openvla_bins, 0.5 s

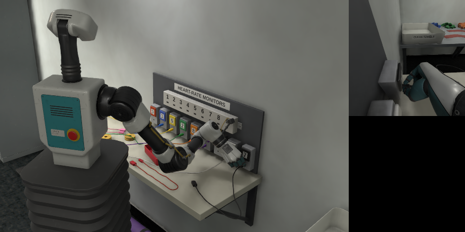R 317 223 1750, 52 65 56, 39 40 -83, 0, tips 11 37 123, 16 57 125, 6 45 63, -10 43 56, -22 42 51. Base. Camera 1829, 1 -91 -41

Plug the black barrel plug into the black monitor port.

127 129 123 121 105 125 0 130 128 128 128 128 128 128 128 128 128 128 128 128 128 128 128 128 128
